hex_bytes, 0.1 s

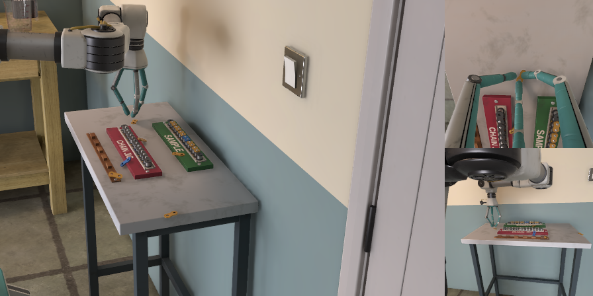R -254 724 1900, -5 100 1, 99 5 -15, 11, tips 0 -12 199, 10 6 200, -10 6 199. Base. Camera 756, 1 40 92, 100 -3 0

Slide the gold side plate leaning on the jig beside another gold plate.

7F88057DA800800800EE58007EB80780D8068007E7801800800800800
